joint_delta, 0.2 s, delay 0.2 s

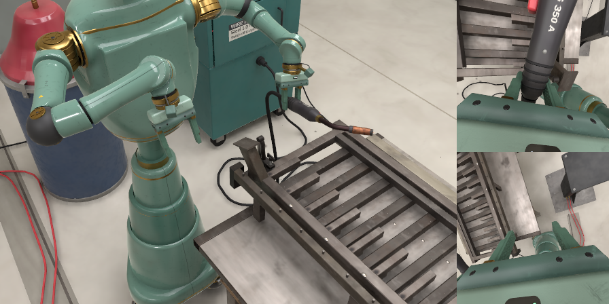R joints 89 32 -76 118 -146 119 49, 425 -89 1335, 36 6 -93, -10 -99 -10, 76. L joints -48 51 35 120 -130 78 -32, 255 451 1099, 33 -23 -92, -22 -96 17, 39. Torso joints 586. Camera 1294 -546 2247, -59 41 -69, 58 81 -2

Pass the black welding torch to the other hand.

R527457477512518568625500 L521500361599421488573461
